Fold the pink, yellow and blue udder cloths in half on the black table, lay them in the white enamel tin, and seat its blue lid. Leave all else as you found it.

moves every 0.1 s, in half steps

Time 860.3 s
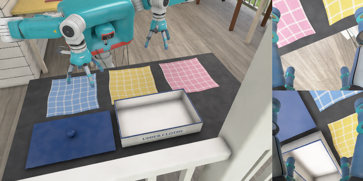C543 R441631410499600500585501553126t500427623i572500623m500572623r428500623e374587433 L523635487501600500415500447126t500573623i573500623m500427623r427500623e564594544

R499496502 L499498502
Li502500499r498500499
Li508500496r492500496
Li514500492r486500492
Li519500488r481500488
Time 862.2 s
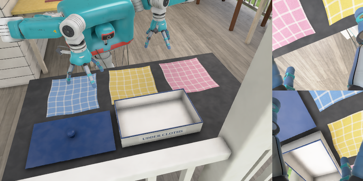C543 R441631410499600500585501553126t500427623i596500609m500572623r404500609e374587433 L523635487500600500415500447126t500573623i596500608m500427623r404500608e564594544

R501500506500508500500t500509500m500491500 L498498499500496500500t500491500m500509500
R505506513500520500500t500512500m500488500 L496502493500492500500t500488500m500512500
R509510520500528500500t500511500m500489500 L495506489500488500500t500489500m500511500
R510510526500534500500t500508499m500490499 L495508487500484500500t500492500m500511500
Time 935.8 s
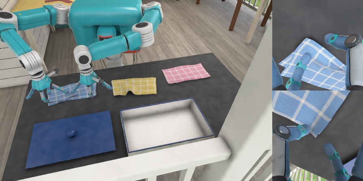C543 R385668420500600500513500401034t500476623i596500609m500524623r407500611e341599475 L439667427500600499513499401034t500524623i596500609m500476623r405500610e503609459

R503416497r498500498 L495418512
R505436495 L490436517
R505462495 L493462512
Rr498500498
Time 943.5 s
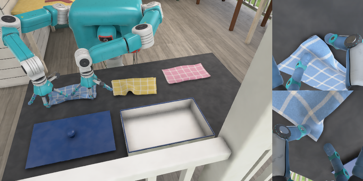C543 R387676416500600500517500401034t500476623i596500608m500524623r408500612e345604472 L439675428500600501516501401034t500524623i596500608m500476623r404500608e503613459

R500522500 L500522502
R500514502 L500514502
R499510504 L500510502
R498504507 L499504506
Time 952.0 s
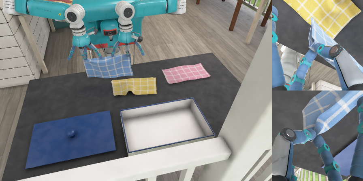C543 R433638456500600494506494400000t500487621i575500622m500499623r419500620e361579476 L487637464501600494506493400000t500502623i576500622m500489621r425500621e545592501

B465507601
R500498500500498500500 B466508602
B467510598
R500498500 B470513591
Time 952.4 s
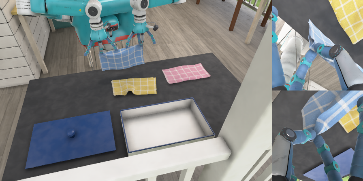C543 R451638469502600494528494404000t500487621i575500622m500499623r419500620e376579473 L502637487502600494528494404000t500502623i576500622m500489621r425500621e551592536

B474515583
B480517575
B485519564
R498498499 B491520552
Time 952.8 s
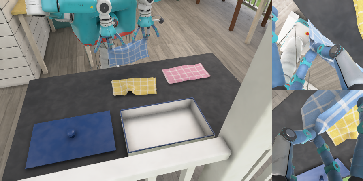C543 R460639477502600495540494408000t500487621i575500622m500499623r419500620e386579473 L509637502503600494540494408000t500502622i576500622m500489621r425500621e551592559

L498498500 B498521540
R500498500 L500498500 B509523529
R501500498500502500500 B522524520
B535523511
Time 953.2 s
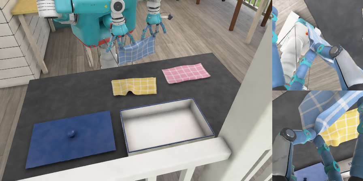C543 R476638477503600494550494414000t500487621i575500622m500499623r419500620e402579465 L522637508504600494551493414000t500502622i576500622m500489621r425500621e555592571

L499500494502502500500 B547523512
B556524519
L504500499 B562524525
B564524528
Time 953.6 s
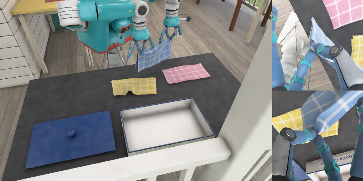C543 R505638464504600495560494420000t500487621i575500622m500499623r419500620e430579445 L546637500504600496560494420000t500502622i576500622m500489621r425500621e570592567

B565525526
B561526521
B553526515
B542527507
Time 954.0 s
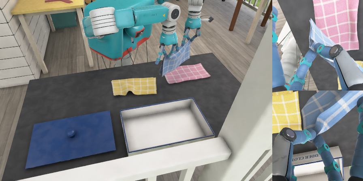C543 R536639455504600496570494429000t500487621i575500622m500499623r419500620e466579426 L572637495504600497570494429000t500502622i576500622m500489621r425500621e587592566

B530528496
B516528485
R494496501 B507529474
B506528470
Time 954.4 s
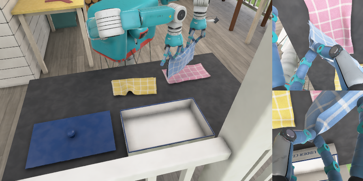C543 R538638451505600496569494428000t500487621i575500622m500499623r419500620e472579421 L575637491505600496569494428000t500502622i576500622m500489621r425500621e593592561

L498496500 B508527466
L506502499 B511526447
L497500497 B513525428
R494496499 B515523415
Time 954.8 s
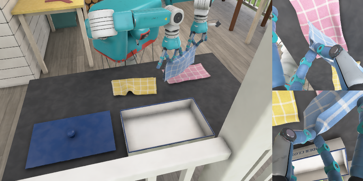C543 R533638444504600495562494421000t500487621i575500622m500499623r419500620e466579420 L573637480504600496562494421000t500502622i576500622m500489621r425500621e597592550

L498496500 B517520407
R500500498 L501498498 B518518400
Re497494503 B519515396
R496496501 L496496501 B520512398
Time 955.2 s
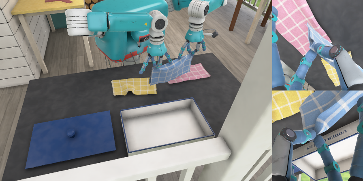C543 R515638431503600494543494410000t500487621i575500622m500499623r419500620e445578423 L562637457503600495543494410000t500502622i576500622m500489621r425500621e601592522

B520509403
B520506408
B519503419
B517500433
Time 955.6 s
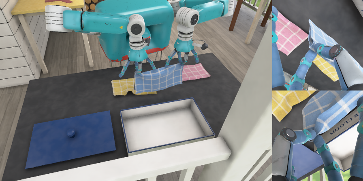C543 R494638422502600494521494403000t500487621i575500622m500499623r419500620e423578431 L546637437502600494521494403000t500502622i576500622m500489621r425500621e599592491

B515498449
R502498500 B511496465
L502498501 B507495480
L501496506498500500500
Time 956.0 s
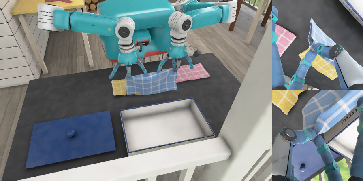C543 R486639419501600494512494401000t500487621i575500622m500499623r419500620e414578436 L539637429502600494512494401000t500502622i576500622m500489621r425500621e595592475

R501496506 L501496506
hold
hold
hold
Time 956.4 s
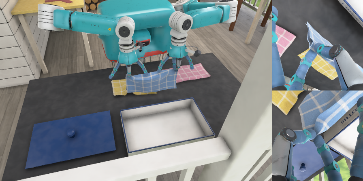C543 R486639419501600494512494401000t500487621i575500622m500499623r418500620e415578435 L539637429501600494512493401000t500502622i576500622m500489621r425500621e596592474

hold
B500500500
hold
hold
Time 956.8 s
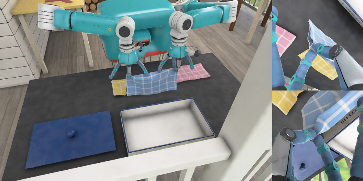C543 R486639419501600494512494401000t500487621i575500622m500499623r418500620e415578435 L539637429501600494512493401000t500502622i576500622m500489621r425500621e596592474

hold
hold
hold
hold
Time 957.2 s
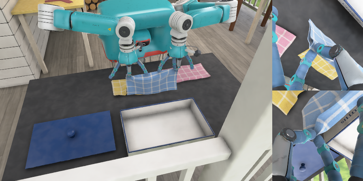C543 R486639419501600494512494401000t500487621i575500622m500499623r418500620e415578435 L539637429501600494512493401000t500502622i576500622m500489621r425500621e596592474

hold
hold
hold
hold
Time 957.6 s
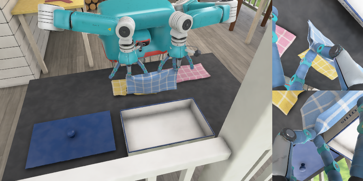C543 R486639419501600494512494401000t500487621i575500622m500499623r418500619e415578435 L539637429501600494512493401000t500502622i576500622m500489621r425500621e596592474

hold
hold
hold
hold
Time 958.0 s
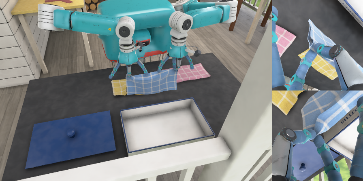C543 R486639419501600494512494401000t500487621i575500622m500499623r418500619e415578435 L539637429501600494512493401000t500502622i576500622m500489621r425500621e596592474

R505508470496500499500 L505508470496500499500
R510518438491500498500 L510520440491500498500
R513526419491500498500 L514528423491500498500
R515526416491500498500 L515526418489500498500
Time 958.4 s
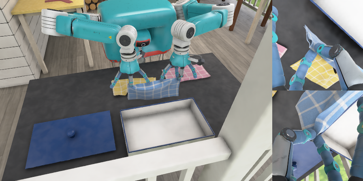C543 R488643405502599489512489401000t500487621i575500622m500499623r418500619e418582433 L542642416502599489512489401000t500502622i576500622m500489621r425500621e593595472

R515528416489500497500 L515528418489500498500
R513530419487498497500e528522487 L514530421489500497500
R513534425487500499500 L513534427487500497500
R514536431487500497500 L515536433485500497500
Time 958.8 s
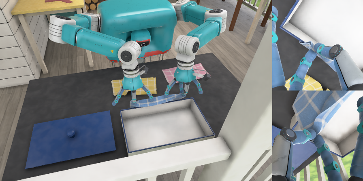C543 R492651387503598481512480403000t500487621i575500622m500499623r418500619e424587429 L545649398504598480512480403000t500502622i576500622m500489621r425500621e585601468

R514542437487500497500 L515540441485498497500
R511544444485500497500 L512544446487498497500
R511542450485500497500 L511544450487500497500
R509540453487500497500 L509540453487500497500
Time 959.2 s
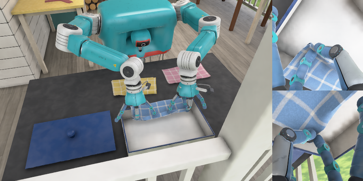C543 R494661375505596471512471405000t500487621i575500622m500499623r417500619e429595427 L548660386506596471512471405000t500502622i576500622m500489621r425500621e579607465

R510536454489500497500 L508536457487500497500
R509532459489500498500 L507530459489500498500
R508526463491500498500 L508526463491500498500
R507520468493500498500 L507520468
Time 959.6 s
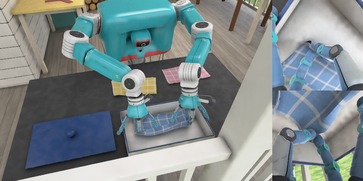C543 R496668365507593465511464407000t500487621i575500622m500499623r417500619e434602425 L550667376507593465512464407000t500502622i576500622m500489621r425500621e571613463

R504514474e520512499 L504514474496500499500t500490493i499500500m500514493
R504508483 L501508479t500494496m500508496r500500501
R503502487 L501506485t500492495m500510495e417518504
R500504492 L499504496t500491494m500512494e439514502
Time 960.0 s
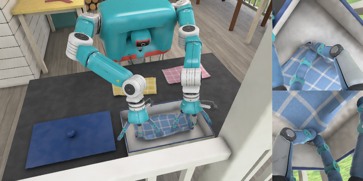C543 R497670361507593464511464408000t500487621i575500622m500499623r417500619e438604425 L550669372508593464512463408000t500502623i579500620m500489621r425500622e556617463

Rt500506497m500488492 Lt500489493m500514493e476506502
Rt500503499m500493496 Lt500488492i496500502m500515491
Ri501500499 Lt500487492m500516491
Rr498500499
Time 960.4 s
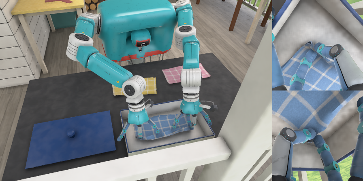C543 R497671361507593464511463408000t500486622i575500622m500499623r416500618e438605425 L550669372508593464512463408000t500502623i579500620m500490621r425500622e553618464

R500496502i502500499m500492496 Lt500488492i498500501r499500499
R500494502t500500499i506500497m500500499r493500495 L498494500t500496495i502500499m500509494r494500497e512498499
R499490502t500495501i512500493m500514501r496500497 L499490502t500510499i505500497m500497499r486500492e523498494
R499484504t500491501i515500491m500523500r492500493 L499486502t500520501i511500494m500488502r481500488e531492499
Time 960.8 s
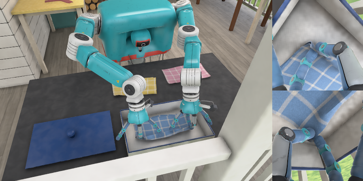C543 R497670361507593464511464408008t500483622i584500617m500505623r411500615e438605425 L550668372507593464512463408005t500508621i582500618m500490620r416500618e555617463

R498476507i514500491m500522500r493500494 L499478506t500520501i512500492m500485503r484500489
R496464515i510500493m500515500r493500494 L499464515t500513501i510500493r491500493
R494450526 L496448526t500505500i505500496m500495501
R492438545502500501500t500499500 L492438543504500501500t500501500
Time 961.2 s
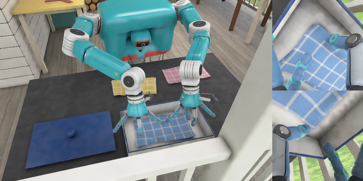C543 R496662365507593464511464408033t500477623i595500609m500523623r404500609e435600426 L549660376508593464512463408034t500524623i594500611m500477623r404500609e567612463

R490434562509500502500 L488436561509500502500i503500497
R490444579515500503500 L488442577513502503500
R494456588517500504500e477456514 L495456590517502504500i502500498
R516472593515500504500 L514472593517500504500i503500497
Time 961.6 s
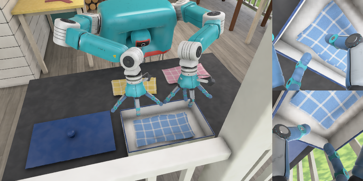C543 R495651382505596474512473404034t500476623i596500609m500523623r404500609e428590428 L548650393506596473512473405034t500524623i594500611m500477623r404500609e583603467

R537486594515500503500 L535486592515500504500
R553498590513498503500 L548498589513500503500
R558502587511500502500 L554502586511500503500
R560504586509500502500 L556504585511500502500
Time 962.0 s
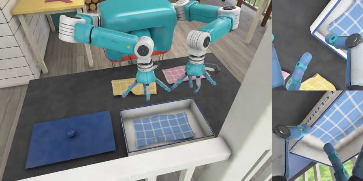C543 R506651402503598482512482402034t500476623i596500609m500524623r404500609e434587429 L559650413504598482513481403034t500524623i594500611m500477623r404500609e602600475

R560502586509500502500e551492508 L558502585509500502500
R560504586509500502500e556490511 L558504585509500502500
R559504584509498502500 L559504584509500502500
R559502584508498500500 L558502585511500502500
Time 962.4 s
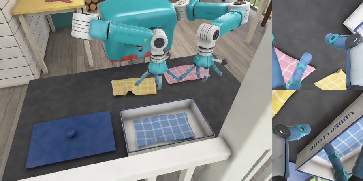C543 R519652420502599488514488402034t500476623i596500609m500524623r404500609e446586431 L572651431503599487513487402034t500524623i594500611m500477623r404500609e618600488

R559504584508500500500 L558502585511500502500
R560504586509500502500 L557504583509500502500
R560504586509500502500 L559504582509500502500
R559502584509500502500e566504527 L557502583509500502500
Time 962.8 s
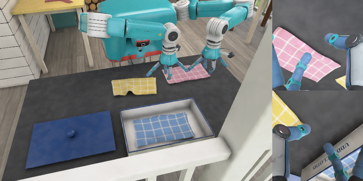C543 R532654439501600495514495401034t500476623i596500609m500524623r404500609e459587435 L584652449501600494513494401034t500524623i594500611m500477623r404500609e630600504

R556502579509500502500e563504530 L555502581509500502500
R550502570506500501500e554506528 L548502571509500502500
R538502557506500501500e543508523 L538502555
R522500532 L520498530504500501500
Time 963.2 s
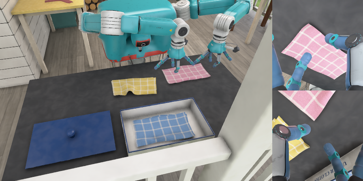C543 R542655452499600500514500401034t500476623i596500608m500524623r404500609e472588441 L594653463500600499513499401034t500524623i594500611m500477623r404500609e636599520

hold
L500498500
hold
hold
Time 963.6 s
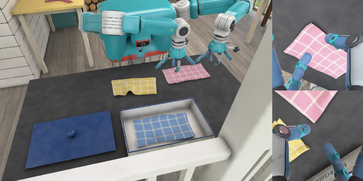C543 R543655453500600500513500401034t500476623i596500608m500524623r404500609e473588442 L594653464500600500513500401034t500524623i594500611m500477623r404500609e636599521

hold
hold
L500498502
hold
hold
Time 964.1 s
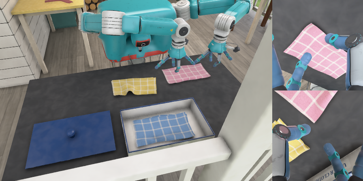C543 R543655453500600500514500401034t500476623i596500608m500524623r404500609e473588442 L594653464500600500513500401034t500524623i594500611m500477623r404500609e637599521

hold
R496522501500496500500 L502522510500496498500
R494548499500494498500 L504548516500494498500
R494564501500494500500 L502564518500494500500e506516509
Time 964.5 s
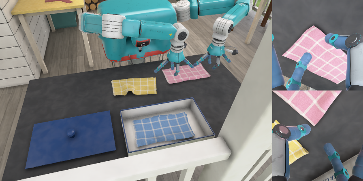C543 R542662452500600500516500401034t500476623i596500608m500524623r404500609e472591441 L594661466501600500516500401034t500524623i594500611m500477623r404500609e637600522

R496564501500496500500 L501566514e506514507
R499562502 L502562510500498500500e504520499
R499554502 L501554504
R500544500 L499544502
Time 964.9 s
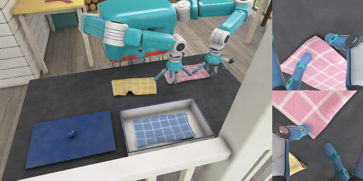C543 R541675453500600500518500402034t500476623i596500608m500524623r404500609e474598439 L595674467500600500518500402034t500524623i594500611m500477623r404500609e638604522

R500534500 L498534500
R500524500 L500524502
R499516502 L500516502
R498506507 L498506507
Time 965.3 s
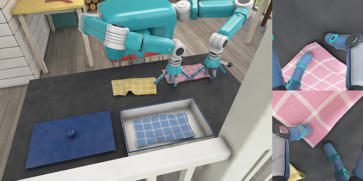C543 R541680453500600500518500402032t500478622i596500608m500524623r404500609e475602439 L595678467500600500518500402033t500524623i594500611m500478622r404500609e638607521

R497504511 L497504511m500499501
R495504514 L497502513
R494502516t500496502e503492503 L496502515m500495502
R495502514t500495503 Lm500493503
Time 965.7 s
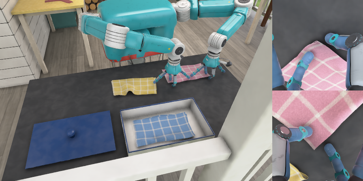C543 R541680455500600500518500402032t500480622i596500608m500525623r404500609e475601439 L594679469500600500518500402030t500525623i594500611m500482621r404500609e638607522

Rt500494503m500498500 Lm500491504
Rt500493503 Lt500499501m500490504
Rt500491503 Lm500489504
Rt500491503 Lm500488504
Rt500490503 Lt500499500m500488504
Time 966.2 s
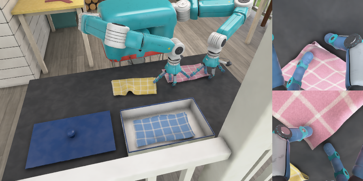C543 R541680455500600500518500402030t500480622i596500608m500524623r404500609e475601439 L594679469500600499518499402030t500524624i594500611m500480622r404500609e638607522

Rt500490504 L499504506m500487505
Rt500489504
L499506506m500486505
Rt500489503 Lm500485505
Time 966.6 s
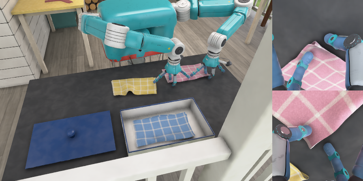C543 R541680455500600500517500402032t500478623i596500608m500524623r404500609e475601439 L594679469500600499518499402029t500523624i594500611m500481622r404500609e638607523

Rt500489503 Lt500501500m500484505
Rt500499502m500496500 Lt500495500i502500498m500495504
R499502506t500503501m500495500 L499502506t500494500m500500502
R499500504t500504500m500495500 Lt500494500m500502502
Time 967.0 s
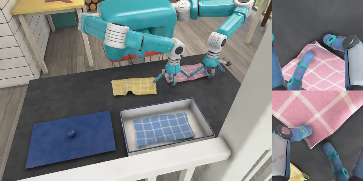C543 R541680455500600500518500402028t500480623i596500608m500521623r404500609e475601439 L594679470500600500518500402024t500520624i594500611m500482622r404500609e638607523

Rt500505500m500495500 L500502502t500494499m500502501
Rt500505500m500495500 Lt500494499m500503501
Rt500505500m500495500 Lt500494500m500503501
Rt500505500m500494500 Lm500498501
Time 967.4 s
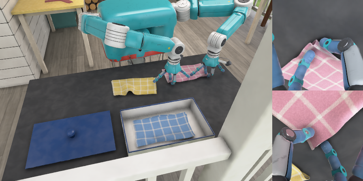C543 R541679456500600500518500402018t500485623i596500608m500515623r404500609e475600439 L594678470500600500518500402014t500513623i593500611m500485623r404500609e638607523

Rt500505500m500494500 Lt500495500
Rt500502500m500494500 Lt500494500
Rt500499500m500494500 L500502500t500494500
Rm500494500 Lt500494500
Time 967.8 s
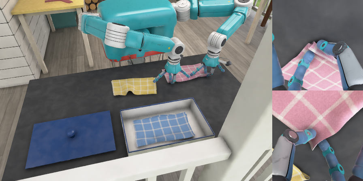C543 R541679456500600500518500402009t500487623i596500608m500509624r404500609e475600440 L594678470500600500518500402010t500507624i593500611m500483622r404500609e638607523

Rm500493500 Lt500494499
Rm500492501 Lt500493499
Rm500492500 Lt500495497m500504499
R499502502t500507497i499500501m500491493r501500501 Lt500490494i501500499m500512495r502500502
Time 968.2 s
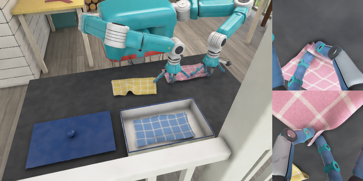C543 R541679455500600500517500402005t500484624i596500608m500502626r404500609e475600439 L594678470500600500518500402007t500503624i593500611m500483623r404500609e638607523

Rt500513494i495500504m500485488r505500504 Lt500486490i498500502m500519490r505500504
Rt500517491m500481484 Lt500485490i495500504m500518490r507500505
Rt500514493i495500504r505500504 Lt500488492i495500504m500515492r505500504
Rt500512493i495500504r505500504 Li495500504r505500504
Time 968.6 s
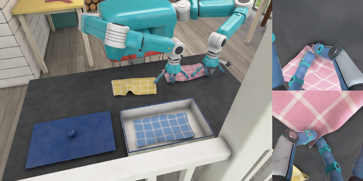C543 R541680455500600500518500402000t500489622i592500612m500502624r409500612e475600439 L594679470500600500518500402000t500500622i589500614m500488620r410500614e638607523

R499498502i495500504r505500504 L501496504r506500504
R499486504i494500504r506500504 L499486504i497500502
R497472505i494500504r506500504 L499472504r505500503
R497458505i494500504r506500503 L497458505r506500503
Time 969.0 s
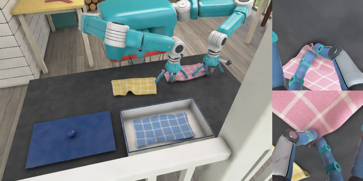C543 R541677456500600500518500402000t500489622i585500617m500502624r415500617e474599440 L594676470500600500518500402000t500500622i585500617m500488620r416500618e639606523

R498454507i494500503r506500503 L498454507i499500501r506500503
R499470506r506500503 L499468504i498500501
R501488504i497500501r506500503 Li499500500r505500502
Ri496500502
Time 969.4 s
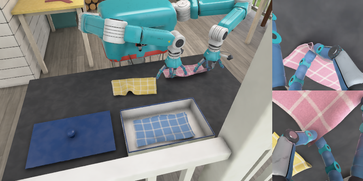C543 R541671456500600500518500402000t500489622i579500620m500502624r422500621e474596440 L594670471500600500518500402000t500500622i582500620m500488620r422500621e638603525

Li503500498
hold
R499492502 L499492502
R497468511 L497466511
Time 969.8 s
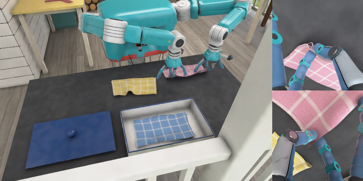C543 R541671457500600500518500402000t500489622i576500622m500502624r424500622e474595440 L594670471500600500518500402000t500500622i581500620m500488620r425500621e638603525

R493438520 L495438522
R492418529e489448513 L492418529
R492410529 L492408529
R491402523 L491400523
